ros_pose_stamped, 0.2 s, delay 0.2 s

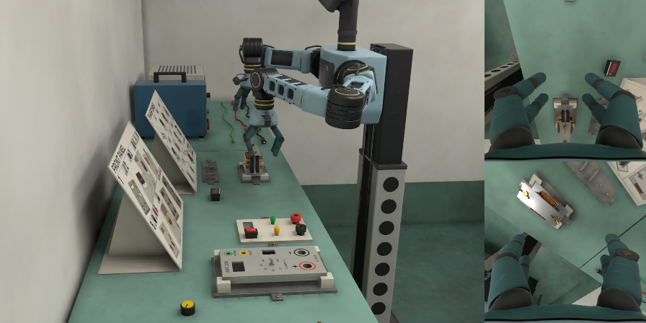R 363 -77 220, 0 1 -100, 65 -76 -1, 112, tips 19 -66 131, 19 66 131, -19 66 131, -19 -66 131. L 363 235 161, 0 0 -100, 100 -1 0, 55, tips 19 36 131, 19 -35 131, -19 -35 131, -19 36 131. Base. Camera 582 1778 635, -9 -95 -31, -100 10 1
right_pose: {position: {x: 0.3628, y: -0.0769, z: 0.2201}, orientation: {x: -0.938, y: -0.347, z: 0.000, w: 0.004}}
right_gripper: {position: 0.1117}
right_thumb: {thumb_x: 0.0185, thumb_y: -0.0664, thumb_z: 0.1311}
right_index: {index_x: 0.0186, index_y: 0.0662, index_z: 0.1311}
right_middle: {middle_x: -0.0186, middle_y: 0.0661, middle_z: 0.1309}
right_ring: {ring_x: -0.0186, ring_y: -0.0664, ring_z: 0.1313}
left_pose: {position: {x: 0.3633, y: 0.2354, z: 0.1612}, orientation: {x: 0.709, y: 0.705, z: 0.001, w: 0.001}}
left_gripper: {position: 0.0553}
left_thumb: {thumb_x: 0.0186, thumb_y: 0.0360, thumb_z: 0.1305}
left_index: {index_x: 0.0186, index_y: -0.0354, index_z: 0.1309}
left_middle: {middle_x: -0.0186, middle_y: -0.0353, middle_z: 0.1307}
left_ring: {ring_x: -0.0186, ring_y: 0.0358, ring_z: 0.1310}
base: {forward: 0.0000, left: 0.0000, turn_left: 0.000}

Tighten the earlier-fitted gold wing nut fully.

right_pose: {position: {x: 0.3649, y: -0.0907, z: 0.2247}, orientation: {x: -0.938, y: -0.347, z: 0.003, w: 0.001}}
right_thumb: {thumb_x: 0.0185, thumb_y: -0.0663, thumb_z: 0.1312}
right_index: {index_x: 0.0186, index_y: 0.0661, index_z: 0.1312}
right_middle: {middle_x: -0.0186, middle_y: 0.0660, middle_z: 0.1310}
right_ring: {ring_x: -0.0186, ring_y: -0.0663, ring_z: 0.1314}
left_pose: {position: {x: 0.3632, y: 0.2353, z: 0.1612}, orientation: {x: 0.709, y: 0.705, z: 0.001, w: 0.001}}
left_gripper: {position: 0.0560}
left_thumb: {thumb_x: 0.0186, thumb_y: 0.0362, thumb_z: 0.1305}
left_index: {index_x: 0.0186, index_y: -0.0358, index_z: 0.1310}
left_middle: {middle_x: -0.0186, middle_y: -0.0356, middle_z: 0.1307}
left_ring: {ring_x: -0.0186, ring_y: 0.0364, ring_z: 0.1310}
